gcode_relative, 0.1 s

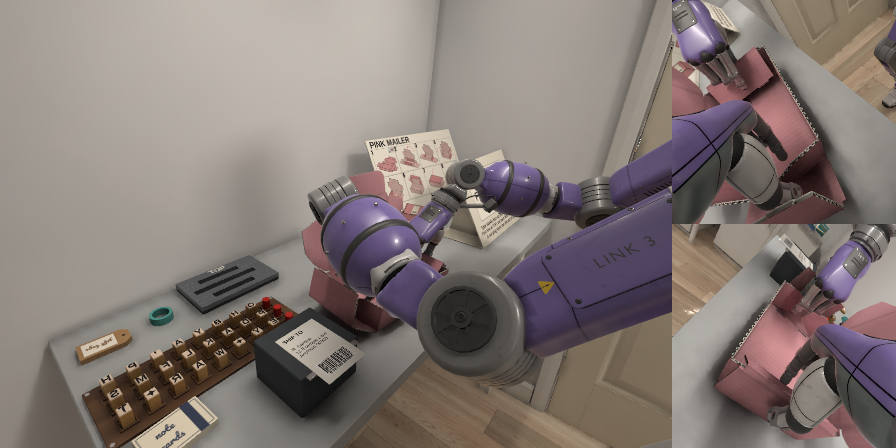R 517 -34 51, 17 -2 -98, 15 99 1, 17, tips 15 25 124, 15 71 126, 6 43 74, -10 41 66. L 520 171 50, 6 20 -98, 6 98 21, 19, tips 15 -23 125, 15 -70 125, 6 -44 68, -10 -40 64. Base. Camera 177 614 449, 62 -68 -39, -73 -68 1

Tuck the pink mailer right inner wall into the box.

T1 G91 G1 X0.0 Y0.0 Z0.0 A0.0 B0.0 C0.0 S0.3
T1 M100 (thumb) 1.2 5.6 -1.3
T1 M100 (index) 0.8 -5.2 -1.5
T1 M100 (middle) 0.4 -0.3 -1.8
T1 M100 (ring) 0.0 0.0 -2.1
T2 G91 G1 X0.0 Y0.0 Z0.0 A0.0 B0.0 C0.0 S16.5
T2 M100 (middle) 0.0 -1.1 1.5
